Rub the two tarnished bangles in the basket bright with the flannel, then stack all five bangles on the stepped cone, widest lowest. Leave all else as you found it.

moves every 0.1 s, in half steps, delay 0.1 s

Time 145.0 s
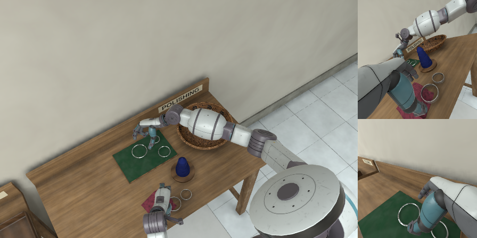C555 R436893485467582453418500558054t521507653i522608654m508554593e582849453 L474888400508598516505516401083t522494654i530391655m505390655e486891268

R483530473 L534544521478498513500e506510547
R492524485 L526540517483498510500e510510538
R498520493 L516534510488500505500e509506519
R499522496 L507530504493500502500
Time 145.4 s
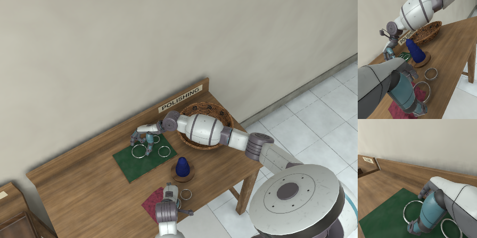C555 R433898481467582453418500558054t521507653i522608654m508554593e580851451 L479896403501600503506503400083t522494654i530391655m505390655e487893275

L502528501
L500528500
R499514498t498501500 L498516501
Rt497501500
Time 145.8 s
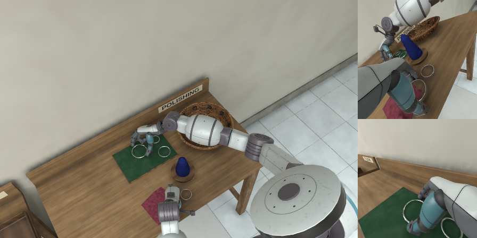C555 R433899481467582453418500557054t523507653i522609654m508554593e579851450 L480901403500600501506501400083t522494654i530391655m505390655e489893275

hold
Rt496501500i499500500 L498506499502500501500
Rt497502500i499497500 Lt499500499
R499508498t498505500i500494498 Lm501500500
R499504498t499507496i501490492
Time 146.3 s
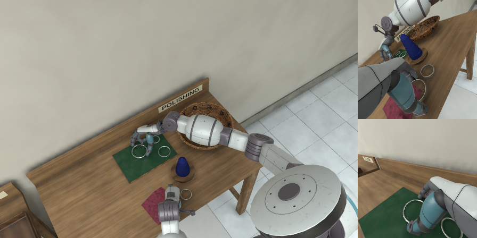C555 R433899481467582453418500557054t523507653i522609654m508554593e579851450 L480901403500600501506501400083t522494653i530391655m505390654e489893275

R499502498t500511489i501490489 L498506501
Rt500512485i500496492
R498500501i501497492
R499500502t500503500i501496494m500500499 Lt499499501
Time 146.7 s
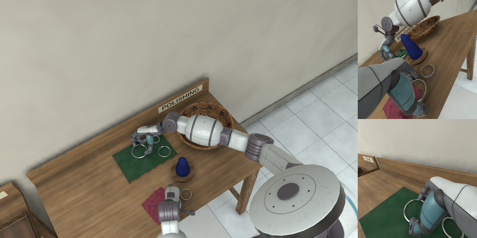C555 R433899480467582453418500558037t523519644i523597644m508554593e580851450 L480901404500600501506501400084t522495653i530391655m506390654e489894275

R500502500t500502497i501497495m500501500 Lt499498501
R500506500t500500498i500500499m500501500
Rt501499497m500500501
R499506502t500499499 Lt498498500m499500500
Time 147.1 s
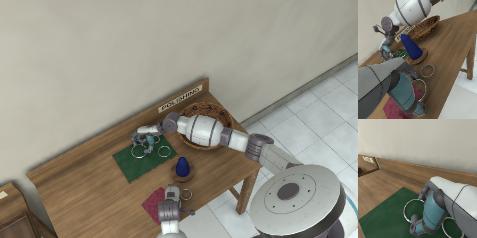C555 R433900481467582453418500558031t523523639i524594638m508555593e580851450 L480901404500600501506501400084t522494653i530391655m506390654e489894275

hold
R500504500m500500499
hold
Lm500499501
hold
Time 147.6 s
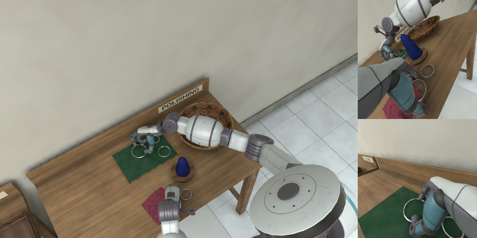C555 R433900481467582453418500558033t523522638i524595639m508555593e580852450 L480901404500600501506501400084t521494653i530391655m506390654e489894275

hold
R498498501t499496506i499504506 Lt498497500
R498492501t498493511i498504510
R500488500t498492513i498506513 Lm500499500
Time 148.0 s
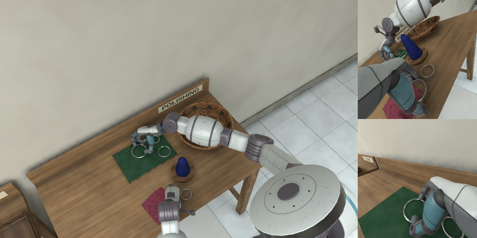C555 R433900481467582453418500558036t523520641i523597643m508555593e580852450 L480901404500600501506501400084t521494653i530391655m506390655e489894275

R500490500t500490510i499510510
R500494500
Rt502497502
Rt502498501
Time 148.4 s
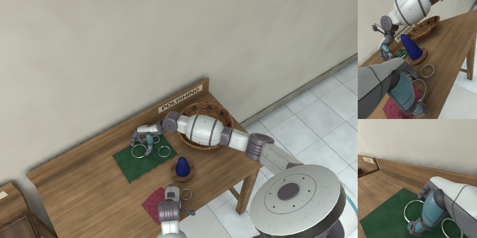C555 R433898481467582453418500558052t522509653i521608655m508555593e580851451 L480901404500600501506501400084t521494653i530391655m506390655e489894275

hold
Rt498498500
Rt498500500
R498508501t498504500i500496500
R498512501t499507497i500493495
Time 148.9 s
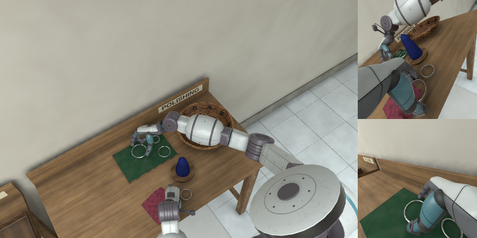C555 R433898481467582453418500558054t522507654i521608655m508555593e580851451 L480901404500600501506501400084t521494653i530391655m506390655e489894275

R500510500t500510490i501490489 Lt498497500
R500506500t501511485i501493489
Rt500504493i501496492
R498502501t500500497i501498494
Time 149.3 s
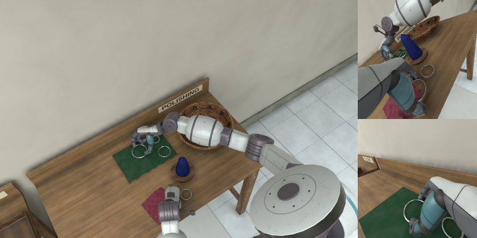C555 R433899481467582453418500558037t522518645i522598645m508555593e580852450 L480901404500600501506501400084t521494653i530391655m506390655e489894275

R499504502t501501496i500500499
R499506502i500499497
R500506500t501502496i500499499
R498506499
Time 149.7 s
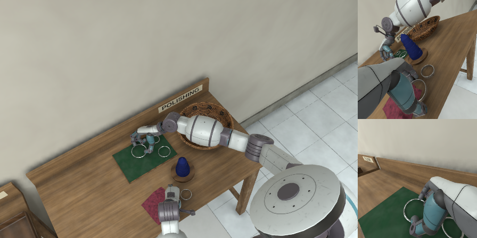C555 R433900481467582453418500558034t524521638i523596640m508555593e580852450 L480901404500600501506501400084t521494653i530391655m506390655e489894275

Lt498496500m501499500
hold
R499502502
hold
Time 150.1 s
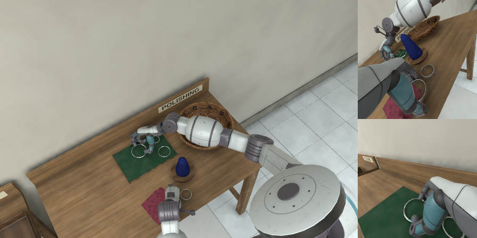C555 R433901481467582453418500558033t524521638i523595640m508555593e580852450 L480901403500600501506501400083t521494653i530391655m506390654e489894275

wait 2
R500496500t499496506i499504506e502492507
R500492500t498493511i499503509e504492509 Lm499500500
R499490502t498492513i498508513
R500494500t500492510i499506509 Lt499497500
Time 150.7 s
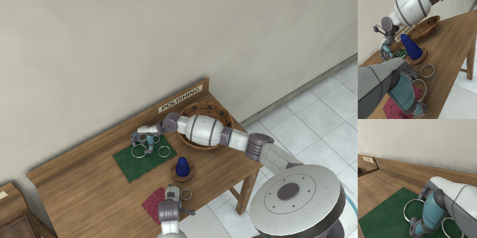C555 R433899481467582453418500558042t522514648i522600649m508555593e580851451 L480901403500600501506501400083t521493653i530391655m506390654e489894275

Rt502494505
Ri500506502
Rt501498501i500504501
Rt500498500
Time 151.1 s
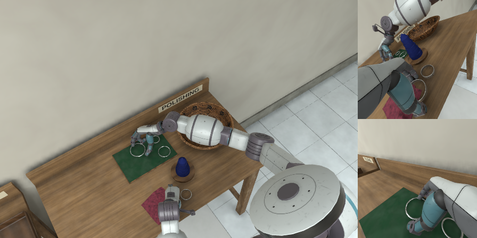C555 R433898481467582453418500558051t524509653i521607655m508555593e580851451 L480901404500600501506501400083t521493653i530391655m506390654e489894275

Rt498499500
Rt498502499 Lt500498501
R500506500t499508494i500496500
R500512500t501512486i500493495 Lm500501501
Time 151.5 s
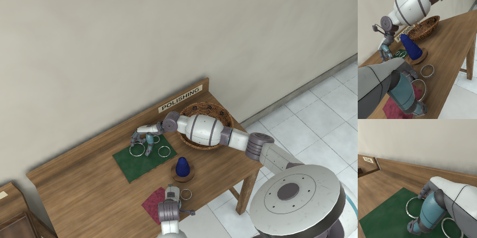C555 R433898481467582453418500558052t522509653i521608655m508555593e580851451 L480901404500600501506501400083t521493653i530391655m506390654e489894275

Rt501510485i501490489
R500508500t501505490i501491488 Lt500499500
Rt499502496i502494488 Lt500495500i500504500m500502500
R498502501t501500499i500501496 Lt500488500i500508500m500504499
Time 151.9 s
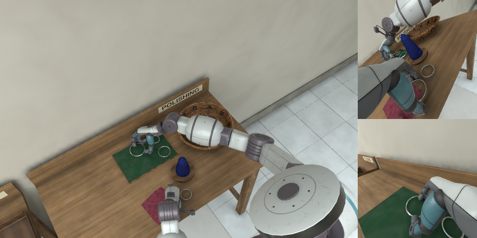C555 R433900481467582453418500558034t523521638i523597644m508555593e580851451 L480901404500600501506501400083t521494654i530391655m506390655e489894275

R498504501t500500499i501499497 Lt501483499i500511500m500506499
R500506500 Lt501486499i500506500m500504499
R500506500 Lt500490500i500504500m500504500
R499506502 Lt500496500m500504501
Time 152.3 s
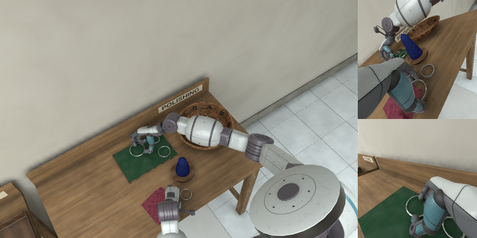C555 R433901480467582453418500558033t523522637i524595639m508555593e580851450 L480901403500600500506500400068t522486653i530399655m506395654e489894275

Lt500501500i500499500m500502501
R499504502 Lm500501500
Li500500499m500501500
hold
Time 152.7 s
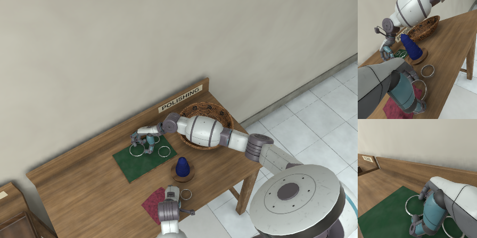C555 R433901481467582453418500558033t523522637i524595639m508555593e580851450 L480901404500600501506501400069t522487653i530399655m506398654e489894275

Lt500499500i500501500
hold
Rt500498503i499502503
R500496500t499494509i498505508
R500492500t499492514i498508514
R500490500t499491513i499508512
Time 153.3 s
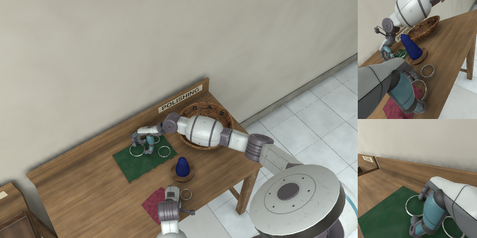C555 R433901481467582453418500558039t523518643i522599645m508555593e580851450 L480901404500600501506501400068t522487653i530399655m506398654e489894275

R500492500t496492507i500504506
Rt500495503i500506503
Rt498494500i499503500
Rt500495499i500502500
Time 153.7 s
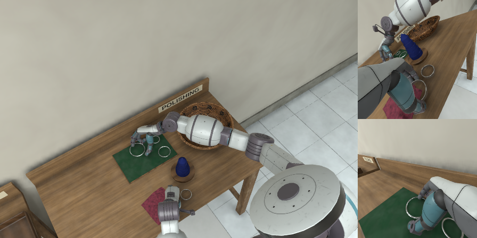C555 R433899481467582453418500558050t523511653i522608655m508555593e580851451 L480901404500600501506501400068t521487653i530399655m506398654e489894275

Rt502495499
Rt500497499
Rt499502500i500497500
R498506501t498506500i500494497
R498512501t498510495i500490491
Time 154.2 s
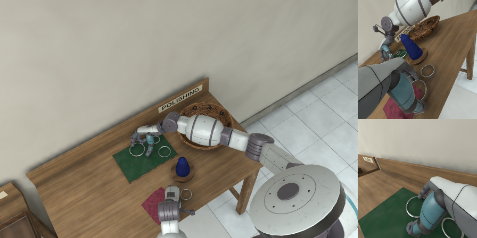C555 R433899481467582453418500558055t523506652i522608654m508555593e580851451 L480901404500600501506501400068t521487653i530399655m506398654e489894275

Rt499514487i500493492
R500512500t499513486i501496492
Rt499507491i501497494
Rt500503495i502495490
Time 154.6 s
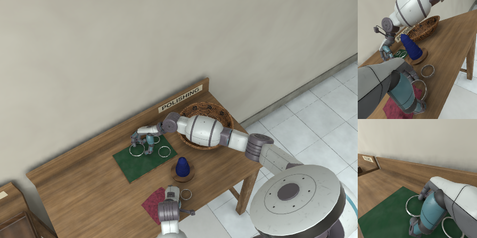C555 R433901481467582453418500558037t523519642i522598645m508555593e580851450 L480901404500600501506501400068t521487653i530399655m506398654e489894275

R498502501t498501499i501498496
Rt500500499
R500506500t501499500
R500506500
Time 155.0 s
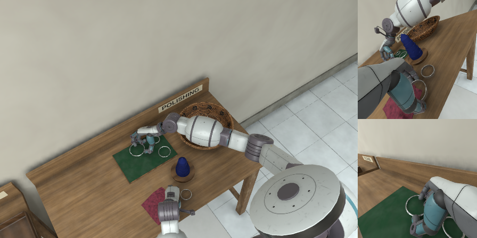C555 R433901481467582453418500558032t522522638i524594639m508555593e579852450 L480901404500600501506501400068t522487653i530399655m506399654e489894275

hold
R498502499
hold
R500502500
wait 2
R500492500
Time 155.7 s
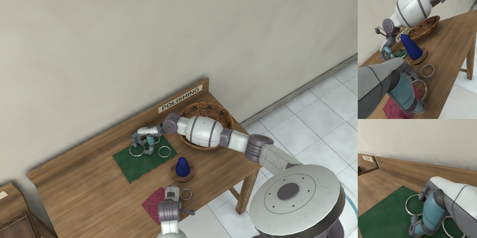C555 R433902481467582453418500558034t524521638i524595639m508555593e580852450 L480901404500600501506501400068t522487653i530399655m506399654e489894275

R500484500t499499502i499502502
R499478502t498495508i498505508
R498480501t498493513i498508514
R492484506t499491513i499506512
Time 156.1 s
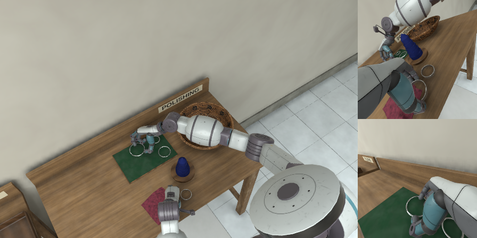C555 R433899481467582453418500558036t523519640i523597642m508555593e580851451 L480901404500600501506501400068t522487653i530399655m506399654e489894275

R489490511t501492508i500504506
R486494515t501494503i500505502
R486500513t500497501
R490502506
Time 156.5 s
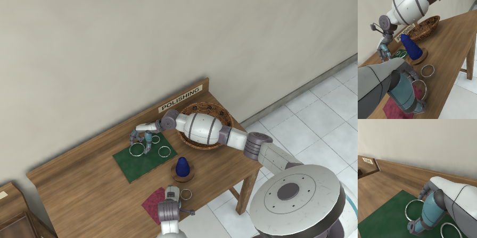C555 R431896483467582453418500558051t522509653i522605654m508555593e578849451 L480901404500600501506501400068t522487653i530399655m506399654e489894275

Rt499499500
hold
R499502502
R499508502
R498514499
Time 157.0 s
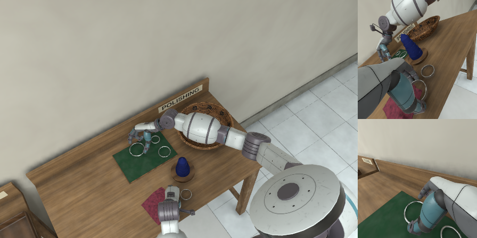C555 R430896483467582453418500558054t521507653i521608654m508555593e576849451 L480901404500600501506501400068t521487653i530399655m506399654e489894275

R500518500
R500516500
hold
hold
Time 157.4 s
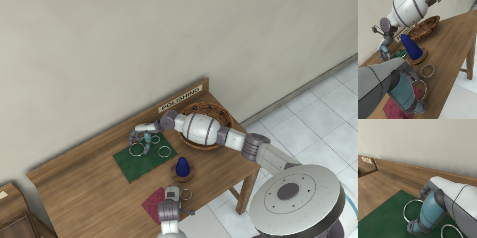C555 R430899484467582453418500558054t522507653i521608654m508555593e575850450 L480901404500600501506501400068t521487653i530399655m506399654e489894275

hold
Rt498500500
hold
R498506499
hold
Rt497500499
hold
R498502499
R498498499t498503500i500498500
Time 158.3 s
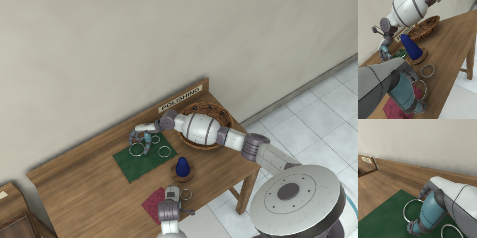C555 R430899483467582453418500558054t522507653i521608654m508555593e575849450 L480901404500600501506501400068t521487653i530399655m506399655e489894275

R500498500t499505500i500494498
R503500497i500497500
R507500496t501509500i500494500m500500498
R508500494t501501500i500499499m500500501
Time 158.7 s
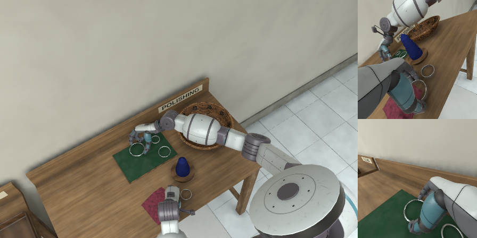C555 R431899483467582453418500558048t521511653i521604654m508555593e576850450 L480901404500600501506501400068t522487653i530399655m506399654e489894275

R508502494t500502500i500497500m500500501
R508504494t500503501i500496500m500500499
R505502495t499499499i500501499m501500500
R503504497t500498499m501500500
